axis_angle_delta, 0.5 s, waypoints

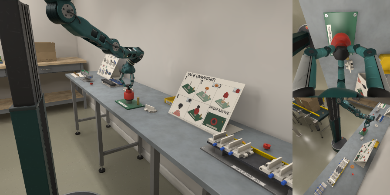R 461 347 145, 0 0 -100, 96 -28 0, 38, tips 0 -28 151, 23 13 151, -24 14 151. Base. Camera 160 -1123 517, 27 92 -30, 96 -28 0

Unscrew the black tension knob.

position: 0.1 0.0 0.3; rotation: -0.02 -0.04 1.00 4.7; gripper: 2.3; thumb: 0.0 2.6 -1.3; index: -2.9 -1.7 -1.9; middle: 3.1 -2.0 -2.0
base: 0.0 0.0 0.0
